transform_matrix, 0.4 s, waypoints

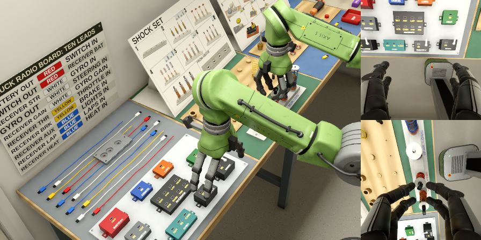R 522 -62 111, 0 0 -100, -99 12 0, 21, tips 18 -19 147, 18 19 147, -18 18 147, -18 -19 147. L 471 311 151, 0 0 -100, 0 -100 0, 126, tips 18 74 147, 18 -74 147, -18 -74 147, -18 74 147. Base. Camera 117 815 910, 49 -54 -69, -79 -61 -8
right matrix: -0.117 -0.993 -0.001 0.522 -0.993 0.117 0.000 -0.062 0.000 0.001 -1.000 0.111; gripper: 0.021; thumb: 0.018 -0.019 0.147; index: 0.018 0.019 0.147; middle: -0.018 0.018 0.147; ring: -0.018 -0.019 0.147
left matrix: 1.000 0.000 0.000 0.471 0.000 -1.000 -0.002 0.311 0.000 0.002 -1.000 0.151; gripper: 0.126; thumb: 0.018 0.074 0.147; index: 0.018 -0.074 0.147; middle: -0.018 -0.074 0.147; ring: -0.018 0.074 0.147
base: 0.000 0.000 0.000

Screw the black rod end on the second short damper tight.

right matrix: 0.755 -0.656 0.000 0.507 -0.656 -0.755 -0.002 -0.069 0.001 0.002 -1.000 0.111; index: 0.018 0.019 0.146; middle: -0.018 0.018 0.146; ring: -0.018 -0.018 0.147
left matrix: 1.000 0.000 0.002 0.471 0.000 -1.000 -0.001 0.311 0.002 0.001 -1.000 0.152
